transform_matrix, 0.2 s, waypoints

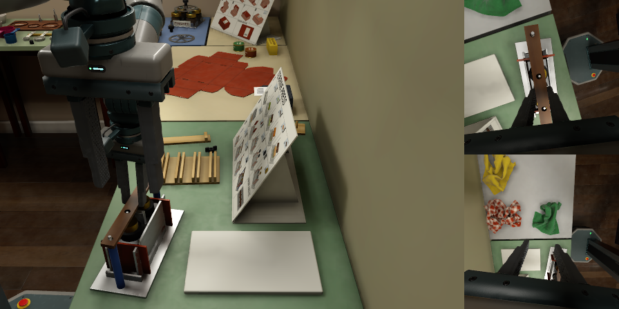R 626 -397 449, 0 0 -100, -99 13 0, 60. L 515 -75 154, -7 1 -100, -99 14 7, 27. Base. Camera 780 -819 758, -5 84 -54, 100 5 -1
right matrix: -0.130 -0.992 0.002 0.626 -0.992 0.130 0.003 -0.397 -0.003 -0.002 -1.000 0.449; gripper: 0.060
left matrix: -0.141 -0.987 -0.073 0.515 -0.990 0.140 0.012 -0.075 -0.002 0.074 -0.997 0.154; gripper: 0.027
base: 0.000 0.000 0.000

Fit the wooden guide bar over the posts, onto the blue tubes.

right matrix: -0.130 -0.992 0.003 0.626 -0.992 0.130 0.003 -0.397 -0.004 -0.002 -1.000 0.448
left matrix: -0.145 -0.987 -0.072 0.515 -0.989 0.144 0.012 -0.075 -0.002 0.073 -0.997 0.147; gripper: 0.021
